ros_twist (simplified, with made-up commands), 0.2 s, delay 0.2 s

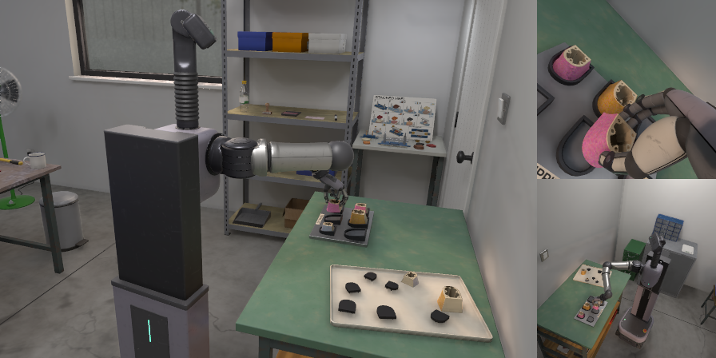R 507 -311 915, 11 2 -99, 9 -100 -1, 37, tips 12 15 104, 20 65 106, 5 65 105, -8 36 47. Base. Camera -926 -713 1505, 86 40 -33, 43 -90 2

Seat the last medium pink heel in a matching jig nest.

twist: {linear: {x: 0.000, y: 0.000, z: 0.000}, angular: {x: 0.00, y: 0.00, z: 0.00}}
gripper: {position: 0.023}
thumb: {thumb_x: 0.000, thumb_y: 0.000, thumb_z: 0.000}
index: {index_x: 0.000, index_y: 0.000, index_z: 0.000}
middle: {middle_x: 0.000, middle_y: 0.000, middle_z: 0.000}
ring: {ring_x: 0.000, ring_y: 0.000, ring_z: 0.000}
cmd_vel: {linear: {x: 0.000, y: 0.000}, angular: {z: 0.00}}
